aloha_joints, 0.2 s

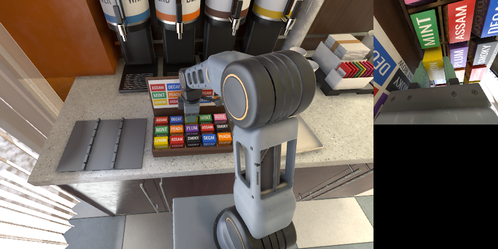R joints -15 21 109 0 50 -75, 473 113 93, 1 1 -100, -100 1 -1, 32. Torso joints 496. Base. Head -4 53. Camera 14 161 645, 60 -4 -80, -7 -100 0
[-0.266, 0.365, 1.904, 0.007, 0.866, -1.301, 0.34, 0.496, 0.000, 0.000, 0.000, -0.071, 0.925]

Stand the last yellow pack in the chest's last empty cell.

[-0.266, 0.404, 1.923, 0.007, 0.806, -1.301, 0.32, 0.496, 0.000, 0.000, 0.000, -0.072, 0.924]
